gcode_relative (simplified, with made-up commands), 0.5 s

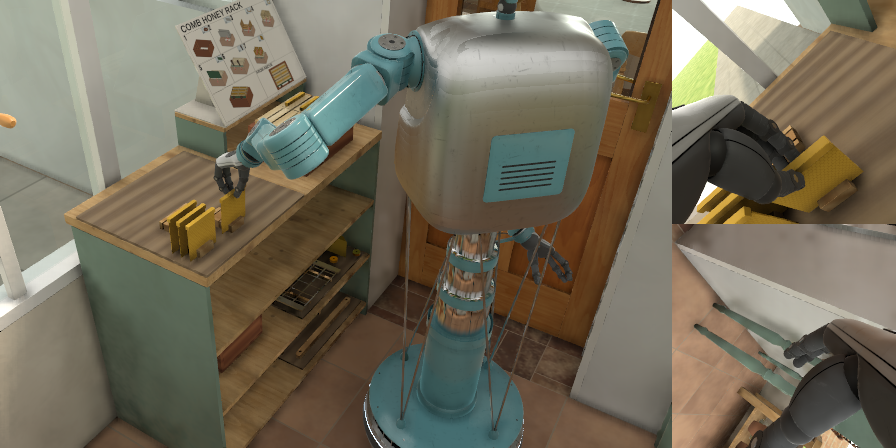R 60 -292 611, -85 -6 -52, 23 -93 -27, 96, tips 15 -12 123, 21 106 124, 4 106 125. L 203 558 918, 5 5 -100, -70 -71 -6, 6, tips 15 -37 124, 23 -58 126, 7 -58 125. Base. Camera -1199 667 1822, 79 -21 -58, -24 -97 3

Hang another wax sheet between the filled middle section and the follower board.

T2 G91 G1 X36.4 Y-29.0 Z65.0 A0.2 B0.3 C0.0 S0.0
